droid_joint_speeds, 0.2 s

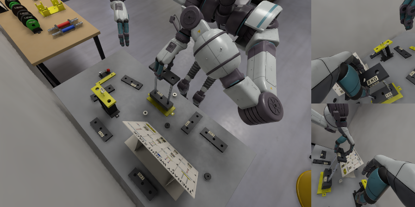R joints 149 83 -106 123 113 -47 -14, 603 -272 389, 20 24 -95, 59 75 31, 66, tips 21 14 153, 29 101 155, 6 101 155. L joints 110 30 -64 129 60 -113 84, 585 -4 340, 0 0 -100, -100 0 0, 50, tips 21 -21 153, 30 -91 154, 6 -91 155. Torso joints 435. Base. Camera 985 303 881, -38 -33 -87, -70 72 3

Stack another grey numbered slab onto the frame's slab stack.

[0.00, 0.00, 0.00, 0.00, 0.00, 0.00, 0.00, 0.44, 0.000, 0.000, 0.000, 0.000, 0.000, 0.000, 0.000, 0.000, 0.000, 0.00, 0.00, 0.00, 0.00, 0.00, 0.00, 0.00, 0.71, 0.000, 0.000, 0.000, 0.000, 0.000, 0.000, 0.000, 0.000, 0.000, 0.000, 0.000, 0.000, 0.00]
